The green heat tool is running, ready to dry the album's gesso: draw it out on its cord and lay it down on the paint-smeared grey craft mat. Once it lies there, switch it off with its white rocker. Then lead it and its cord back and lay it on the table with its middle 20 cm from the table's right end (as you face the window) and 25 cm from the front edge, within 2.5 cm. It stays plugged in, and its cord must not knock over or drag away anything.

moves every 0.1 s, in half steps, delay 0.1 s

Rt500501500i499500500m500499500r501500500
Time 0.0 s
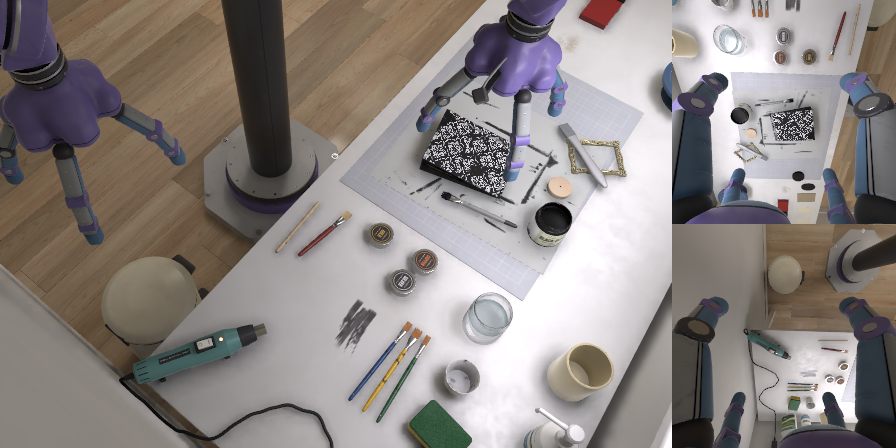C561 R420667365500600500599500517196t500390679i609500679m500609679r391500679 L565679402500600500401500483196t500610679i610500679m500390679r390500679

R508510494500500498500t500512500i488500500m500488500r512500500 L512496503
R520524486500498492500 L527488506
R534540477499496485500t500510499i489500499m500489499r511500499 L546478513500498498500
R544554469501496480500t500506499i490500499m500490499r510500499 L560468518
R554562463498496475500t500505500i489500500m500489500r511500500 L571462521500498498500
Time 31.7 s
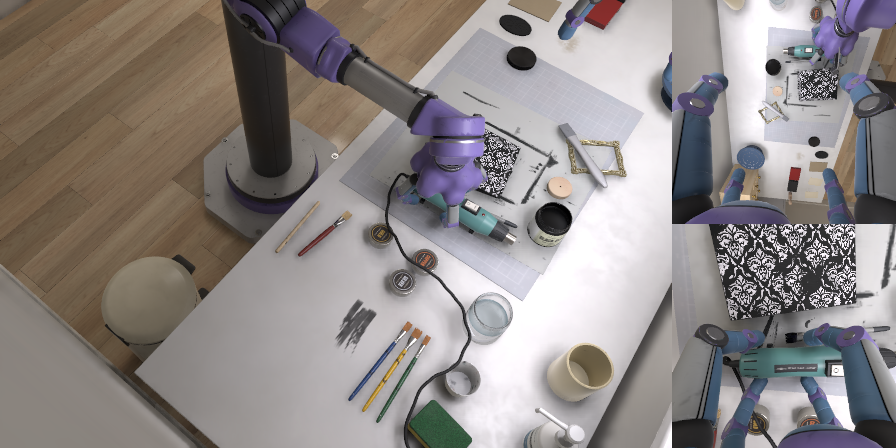C561 R558753411509598520521518404080t500451679i549500679m500550679r450500678 L614648424502600496403501477196t500610679i610500679m500390679r390500679

Rt500512500i488500500m500489500r511500500
Rt500512500i487500500r511500500
Rt500512500i499500499m501503499r511500500
Rt500503498i492501496m501492497r506499497
Rt500509494i481501491m501477491r518498491
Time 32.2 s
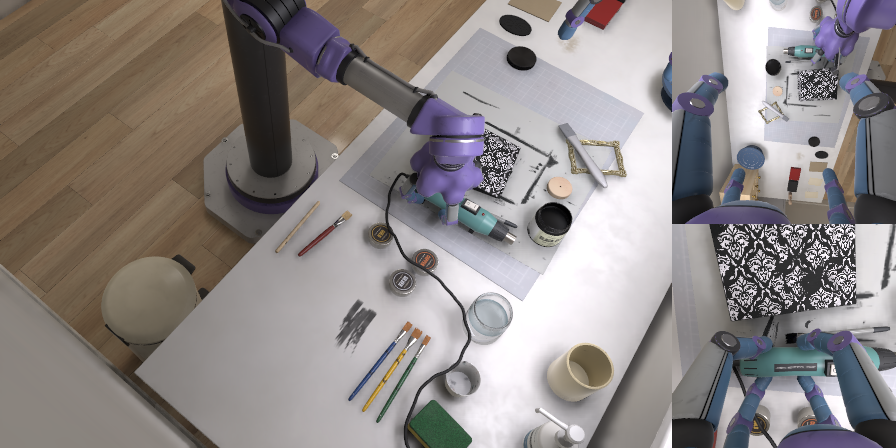C561 R558753411509598520521518404061t500464680i539499679m499545679r460502680 L614648424502600496403501477196t500610679i610500679m500390679r390500679

Rt500517490i471502486m501465485r529497485
Rt500519490i470504485r531497484
Ri473507487m506474488r528495486
Rt500518491i476510488m511478490r523489489
Ri476511488m512478490r523488489
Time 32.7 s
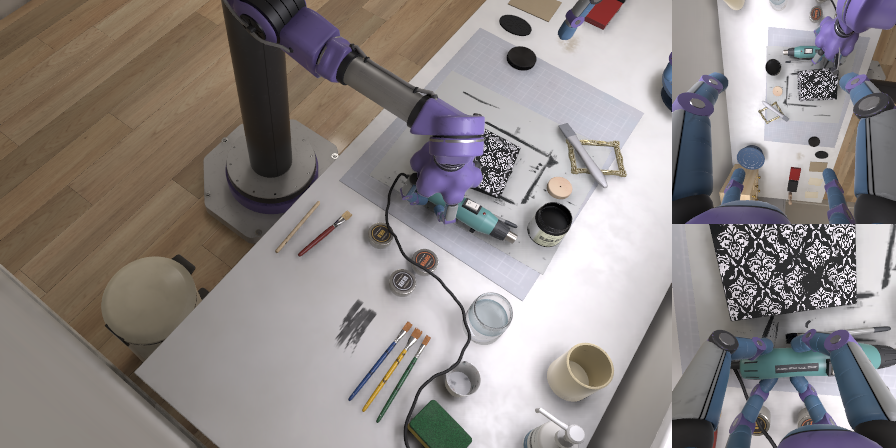C561 R558753411508598520521518404049t500465677i533494676m493534676r466507676 L614648424502600496403501477196t500610679i610500679m500390679r390500679

Ri476512488m513478490r523486489
hold
R500490498i476513488m514478490r523484489
R499474496500498498500
R502450492i475514487m515478489r523482488
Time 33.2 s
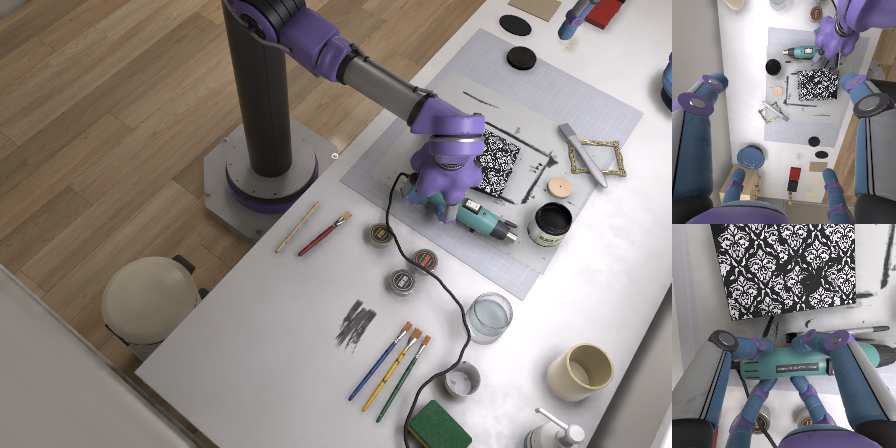C561 R558751410509598520521518404049t500465677i533495677m493534676r466506676 L614648424502600496403501477196t500610679i610500679m500390679r390500679

R503430488501498496500i475515487m516478489r523481488
R506412483501498494500t499518491r523480488
R507402479504500491500i475516487m517478489r523479488
R512394476505502489500
R512392476505502489500t499518491i475517486m519478489r523478488
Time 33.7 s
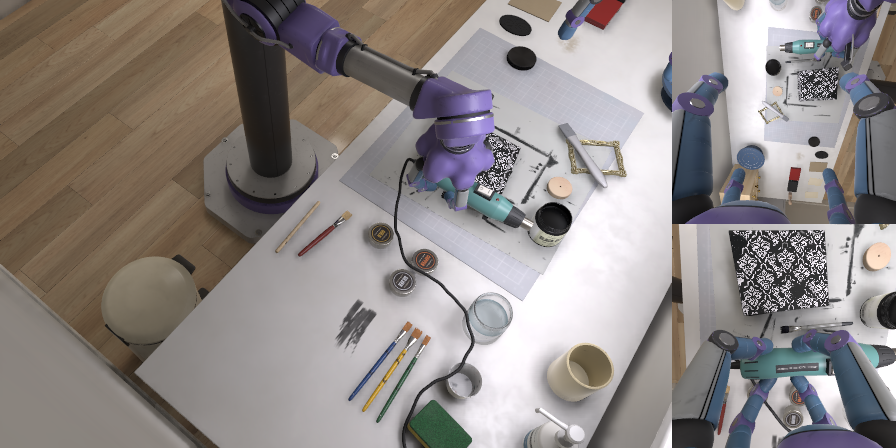C561 R560731407514597522523518404049t500465677i533495677m493534676r466506676 L614648424502600496403501477196t500610679i610500679m500390679r390500679

R512392474505502487500
R513392472505502487500t499518491i474519486m520478489
R513394472505502487500
R513394470506502485500t499518491m521478488r522478488
R509396469506502485500t499518491i475520486m522477488
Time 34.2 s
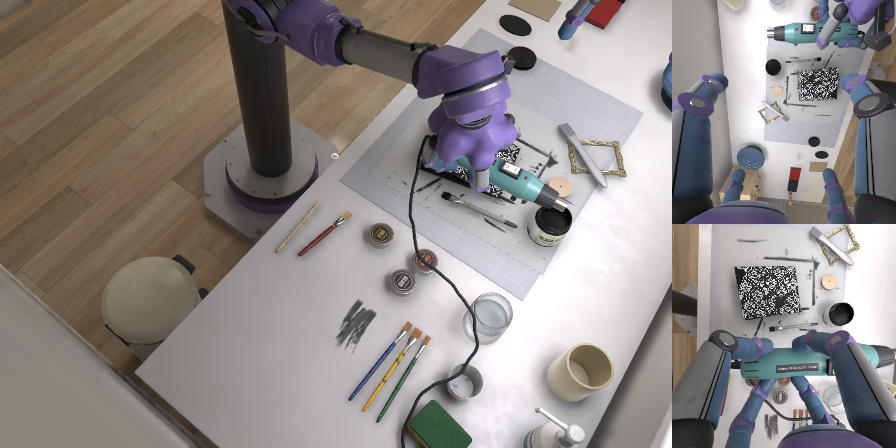C561 R564701399526593526523520405050t500465677i533496677m493534676r466506676 L614648424502600496403501477196t500610679i610500679m500390679r390500679

R508396467506504485500
R506396466503504486500
R502396464501502486500
R499396461501502486500
R493400457501502486500t499518491m523477487
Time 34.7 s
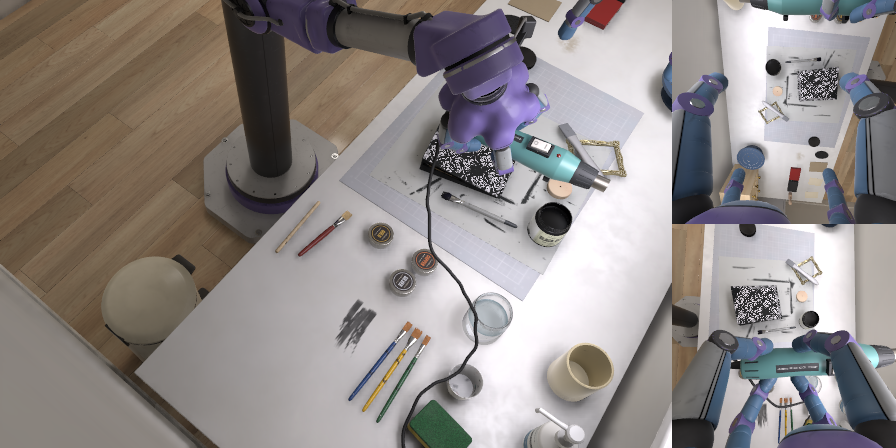C561 R565676391537589528523520405050t500465677i533496677m493535677r466506676 L614648424502600496403501477196t500610679i610500679m500390679r390500679

R488400456499502487500t499518491
R482402455496502489500t499518491
R474406451496504491500t499518491
R465412447494504490500t499518491
R453418444493502494500t499518491
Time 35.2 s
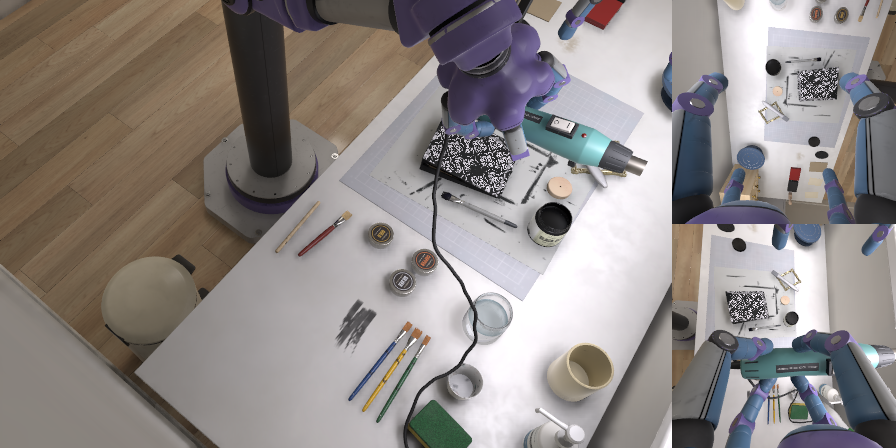C561 R560649378546585525522516404050t500465677i533496677m493535676r466506676 L614648424502600496403501477196t500610679i610500679m500390679r390500679

R446426442490502498500t499518490
R440432441488502499500t499518490
R434440440487502503500t499518491
R428448440487502505500t499518491
R423454441486504507500t498518491r523478488
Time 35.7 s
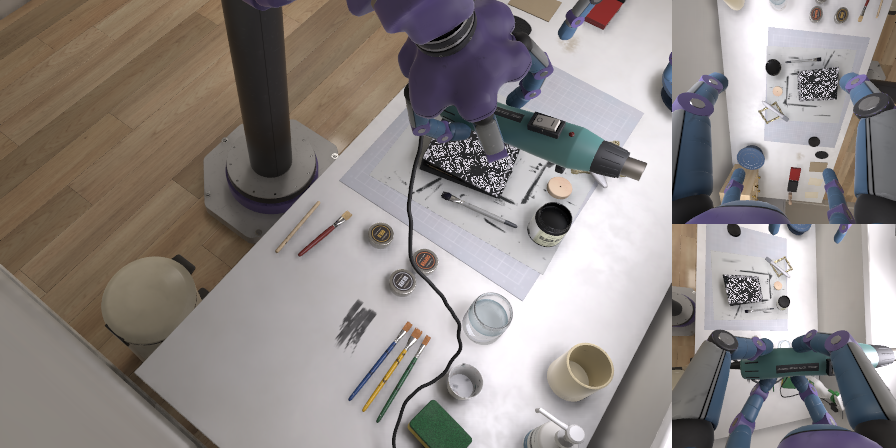C561 R544632362546587516521507402050t500466677i533496677m494535677r466506676 L614648424502600496403501477196t500610679i610500679m500390679r390500679

R417464440486504509500t498518491
R415470441483502510500t498518491
R413478443483502510500t498518491
R413486443483504512500t498518491
R411492442483504512500t498518491
